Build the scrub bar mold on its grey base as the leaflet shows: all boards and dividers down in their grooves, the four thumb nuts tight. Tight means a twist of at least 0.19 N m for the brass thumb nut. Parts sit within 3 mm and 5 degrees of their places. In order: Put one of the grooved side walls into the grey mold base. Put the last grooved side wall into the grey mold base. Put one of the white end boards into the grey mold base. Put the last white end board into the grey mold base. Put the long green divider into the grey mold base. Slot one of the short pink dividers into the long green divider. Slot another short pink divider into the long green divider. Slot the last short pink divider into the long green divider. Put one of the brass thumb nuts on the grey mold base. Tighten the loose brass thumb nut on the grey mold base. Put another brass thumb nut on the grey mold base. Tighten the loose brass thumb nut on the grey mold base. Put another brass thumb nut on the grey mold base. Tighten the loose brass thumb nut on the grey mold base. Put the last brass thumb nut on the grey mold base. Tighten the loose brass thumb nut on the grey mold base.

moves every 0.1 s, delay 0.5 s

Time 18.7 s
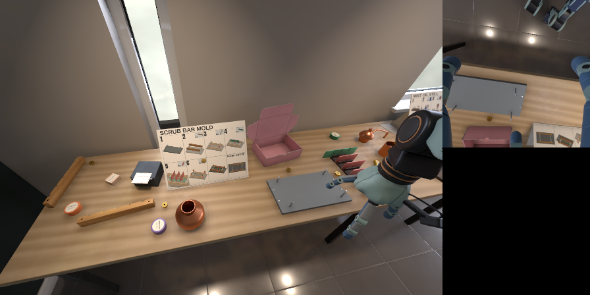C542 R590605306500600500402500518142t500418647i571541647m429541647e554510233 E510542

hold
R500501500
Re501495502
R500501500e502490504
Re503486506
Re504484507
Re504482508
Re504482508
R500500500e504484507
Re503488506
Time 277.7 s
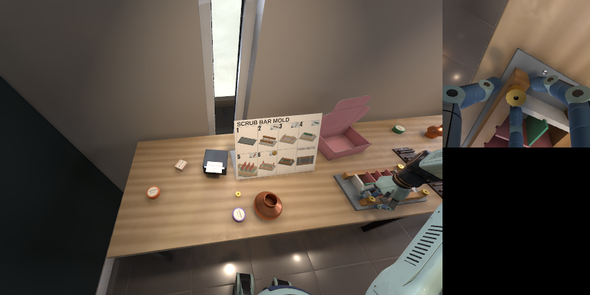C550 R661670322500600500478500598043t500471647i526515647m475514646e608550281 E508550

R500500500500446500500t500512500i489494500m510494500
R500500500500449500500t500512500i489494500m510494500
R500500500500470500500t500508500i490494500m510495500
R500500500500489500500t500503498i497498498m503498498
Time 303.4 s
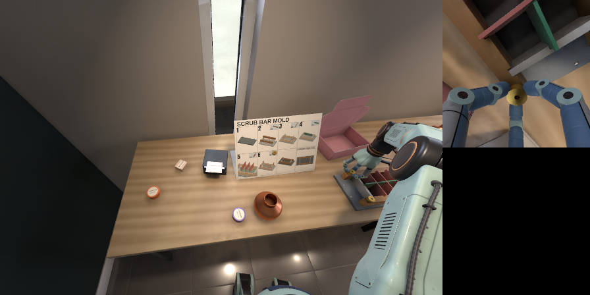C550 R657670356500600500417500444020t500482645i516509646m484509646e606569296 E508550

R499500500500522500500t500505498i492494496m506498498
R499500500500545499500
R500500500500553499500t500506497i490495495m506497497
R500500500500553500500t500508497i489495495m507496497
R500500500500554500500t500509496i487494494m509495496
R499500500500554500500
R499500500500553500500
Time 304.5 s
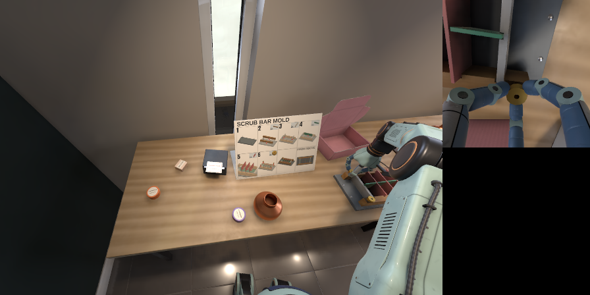C550 R657669355500600500407500536020t500482646i517508646m485508646e606569296 E508550

R499500501501553500500
R499500501501555500500
R499500501500554500500
R499500501500554500500m511495495
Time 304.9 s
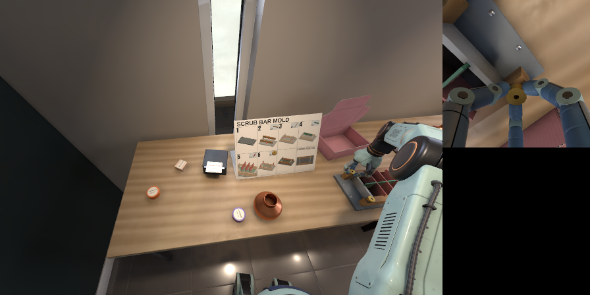C550 R657669355500600500462500592020t500482646i516508645m485508646e606569296 E508550

R499500502500554500500
R499500502500554500500
R499500502500555499500
R499500502500554499500
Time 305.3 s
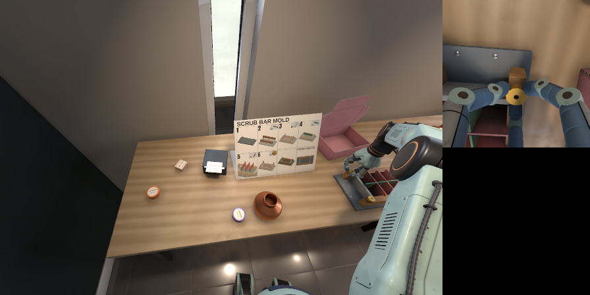C550 R657670355500600500542500591020t500482646i516508645m484508646e606568296 E508550

R500500502501553500500
R500500502501553500500
R500500501500554499500
R500500501500554499500
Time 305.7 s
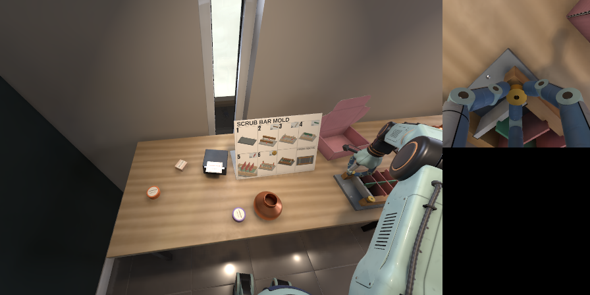C550 R657670355499600500595501531019t500483646i516509645m484508646e606569296 E508550

R500500501500555500500
R500500501500553500500
R500500501500553499500t500506497i491494495m508495496
R500500501500554499500t500502499i497498499m503498499
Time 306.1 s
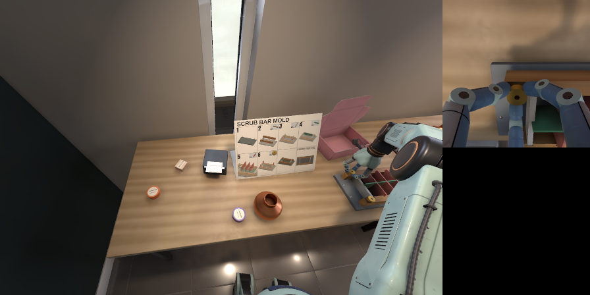C550 R657670355500600500587500451019t500483646i516509646m484509646e606568296 E508550

R500500500500546500500t500499500i501501500m499500500
R500500500500509500500t500497500i502502500m497501500
R500500500500467500500t500495500i503503500m495502500
R500500500500449500500t500489500i508505500m490506500
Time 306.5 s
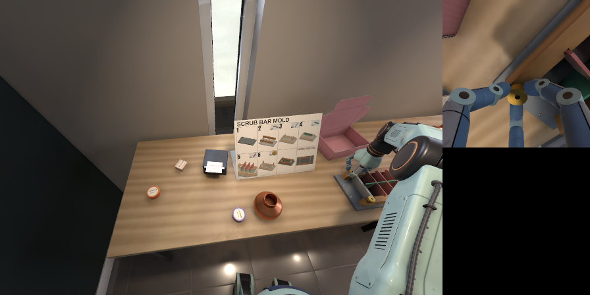C550 R657670355500600500524500403019t500483646i516509646m485509646e606569296 E508550

R500500500500446500500m492505500
R500500500500447500500i504502500
R500500500500446501500
R500500500500446501500
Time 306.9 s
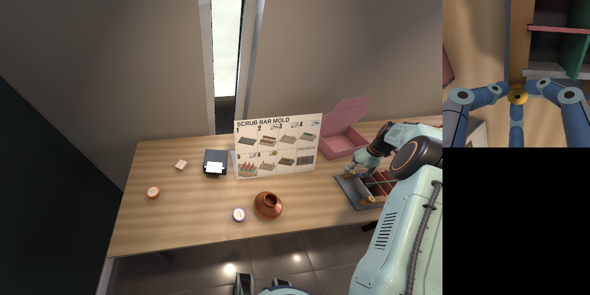C550 R657670355500600500471500404023t500481646i518510646m483510646e606568296 E508550

R501500500500446500500
R500500500500446500500
R500500500500446500500
R500500500500447501500
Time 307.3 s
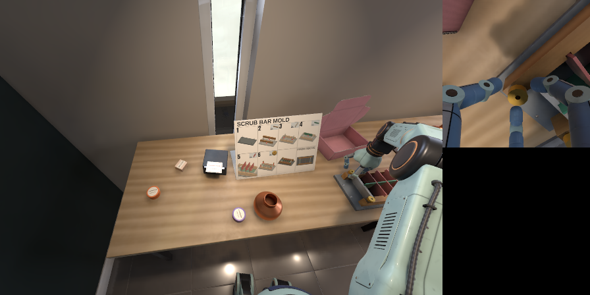C550 R657670355500600500548500412042t500471646i525515646m475515646e605568296 E508550

R500500500500446501500
R500500500500447500500t500500501
R500500500500447500500
R500500500500447500500
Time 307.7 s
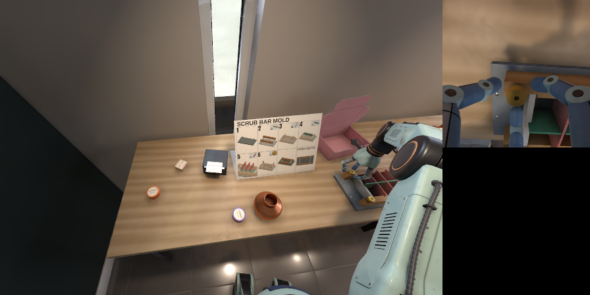C550 R657670356500600500597500477043t500471646i525515646m474515646e606568296 E508550

R500500500500447500500
R500500500500446500500
R500500500500446500500
R500500500500446500500
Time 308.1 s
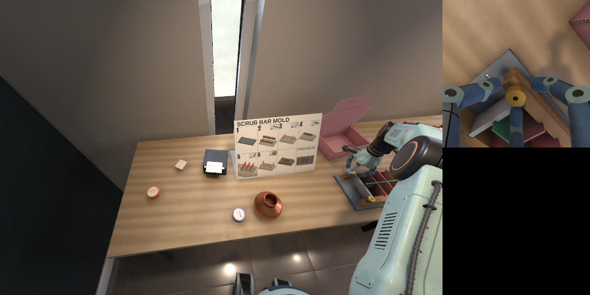C550 R657670355500600500583500555043t500470646i525515646m474515646e606568296 E508550

R500500500499446500500
R500500500499446500500
R500500500500446501500
R500500500500446501500
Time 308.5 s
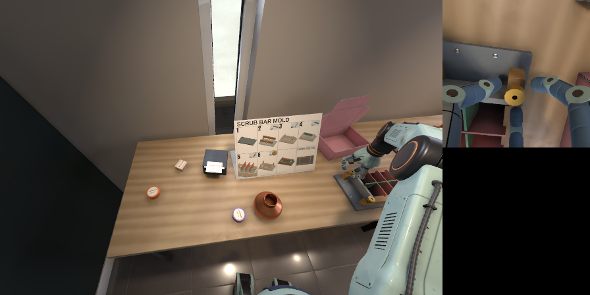C550 R657670356500600500517500599043t500470647i525515646m474515646e606568296 E508550

R500500500500446500500
R500500500500446500500
R500500500500447500500t500507500i496497501m504497501
R500500500500447500500t500513500i490494501m510494501
